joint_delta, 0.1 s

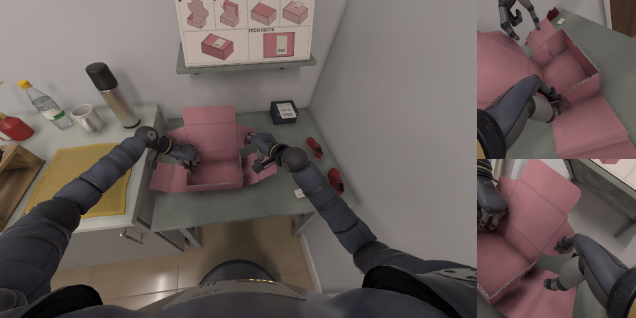R joints 14 22 -28 111 18 -52 17, 545 -80 131, 31 24 -92, 86 33 38, 68, tips 15 5 125, 24 88 126, 6 88 126, -10 40 66, -22 39 59. L joints 42 35 -50 73 86 -67 -67, 544 173 41, 2 -1 -100, -10 100 -1, 0, tips 13 -38 124, 24 -49 125, 6 -51 124, -10 -43 55, -22 -42 51. Torso joints 770. Base. Head -3 54. Camera 117 -5 672, 59 -3 -81, -5 -100 0

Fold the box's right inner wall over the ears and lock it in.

R520472504444477535504501t500501500m500499500r500500499l500499500 L504483493459503490486500t504481493i497509496m499506497r500500501l500500500 B500500500 E499500
